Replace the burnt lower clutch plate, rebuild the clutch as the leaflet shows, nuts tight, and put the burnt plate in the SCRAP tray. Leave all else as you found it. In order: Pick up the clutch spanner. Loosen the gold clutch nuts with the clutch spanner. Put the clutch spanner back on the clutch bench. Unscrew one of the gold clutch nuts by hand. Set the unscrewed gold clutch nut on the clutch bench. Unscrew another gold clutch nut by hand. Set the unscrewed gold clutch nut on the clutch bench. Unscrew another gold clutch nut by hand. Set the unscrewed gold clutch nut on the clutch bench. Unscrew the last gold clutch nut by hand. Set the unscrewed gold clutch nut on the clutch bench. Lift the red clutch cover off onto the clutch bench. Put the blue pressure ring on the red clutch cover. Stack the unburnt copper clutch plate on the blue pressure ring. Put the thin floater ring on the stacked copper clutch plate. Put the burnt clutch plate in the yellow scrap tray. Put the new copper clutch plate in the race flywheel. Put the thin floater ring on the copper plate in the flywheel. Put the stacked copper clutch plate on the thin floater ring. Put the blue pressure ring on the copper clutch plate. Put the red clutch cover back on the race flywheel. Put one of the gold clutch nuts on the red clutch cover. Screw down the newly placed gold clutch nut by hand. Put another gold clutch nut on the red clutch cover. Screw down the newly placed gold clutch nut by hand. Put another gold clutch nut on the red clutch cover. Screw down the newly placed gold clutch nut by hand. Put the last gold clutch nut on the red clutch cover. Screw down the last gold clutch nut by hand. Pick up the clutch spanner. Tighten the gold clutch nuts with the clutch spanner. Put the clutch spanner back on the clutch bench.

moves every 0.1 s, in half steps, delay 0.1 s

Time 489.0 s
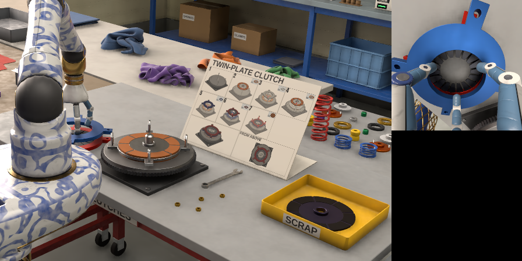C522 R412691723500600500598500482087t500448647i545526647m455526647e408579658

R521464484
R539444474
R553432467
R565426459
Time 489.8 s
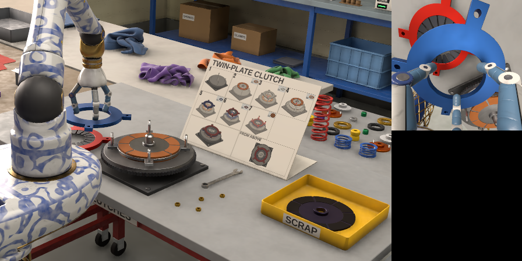C522 R431672711500600500599500483087t500449647i545526647m455526647e417562646

R592482438
R592488438
R592490441499500498500
R593490439
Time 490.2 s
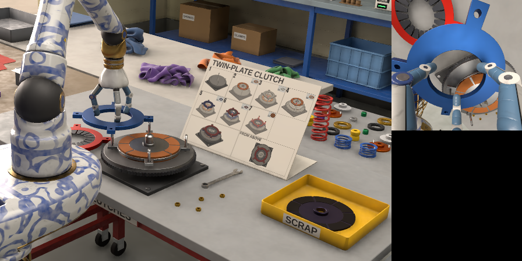C522 R450669698501600500599499483087t500449647i545526647m455526647e425555639

R590490439500500497500
R586490443
R576490450m458532483
R556492464
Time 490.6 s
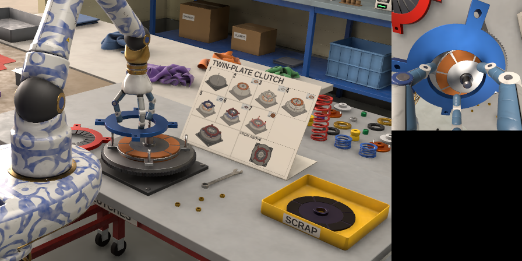C522 R469668685502600500599498483087t500449647i544526647m455526647e433552633

R537494475
R516494488
hold
hold
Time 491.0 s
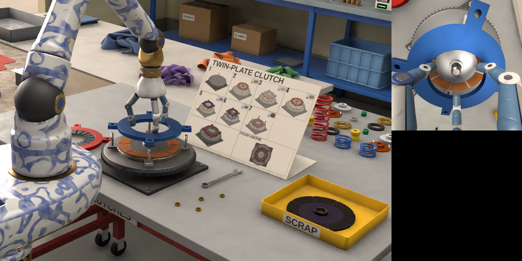C522 R478668680502600500599498483087t500449647i544526647m455526647e437552631

hold
hold
hold
hold
hold
hold
hold
Ri542533483
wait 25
Ri542532483
hold
hold
hold
hold
hold
hold
hold
hold
R499498498500498500500
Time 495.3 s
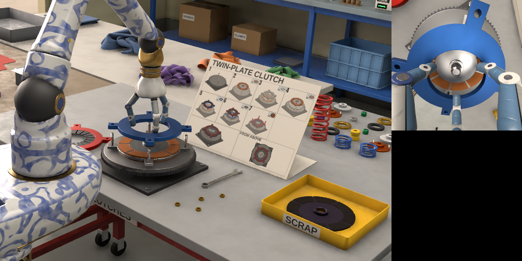C522 R478668680502600500599498483087t500449647i544526647m455526647e437552632

R499504498
R499506498
R499506498
R499504498
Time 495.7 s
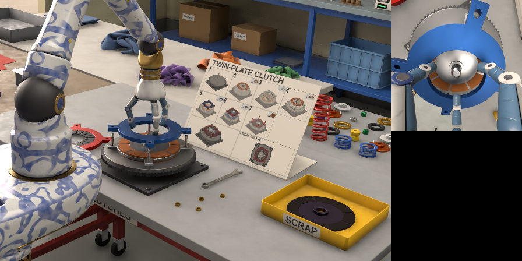C522 R477670680502600500599498484087t500449647i544526647m455526647e438552632

R499504498
R500504500
R500506500
R500506500
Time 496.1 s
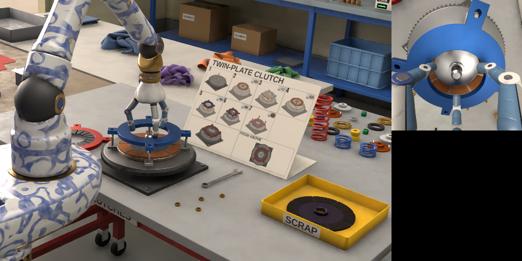C522 R477672680502600500599498484087t500449647i544526647m455526647e438553633

R499506498
R500504497
R502504499
R500504500
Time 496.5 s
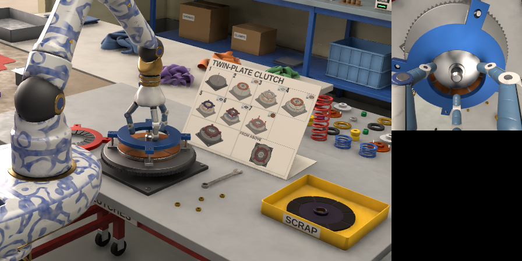C522 R477675679502600500599498484087t500449647i544526647m455526647e439554635

R500506500
R500508500m458531483
R500512500
R499514498
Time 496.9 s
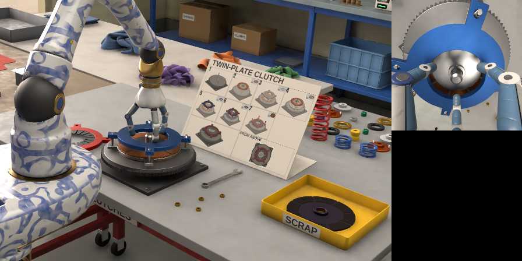C522 R478676679501600499599499484087t500448647i544526647m455526647e440556636

R496514498i534525486
R503492503500500500500t500511503i486487506m509492504
Rt500530510i477479511m522481510
Rt500530508i478481509m523480510
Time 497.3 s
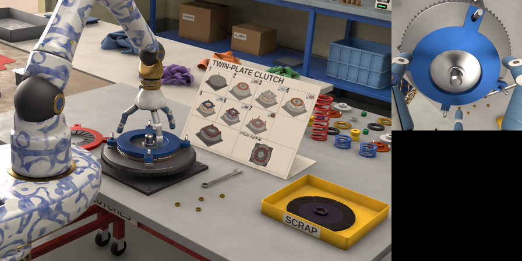C522 R478676680501600500599499484142t500414642i572546640m427548639e440556636

Rt500513503i487489504m515488505
Rt500506501
hold
hold
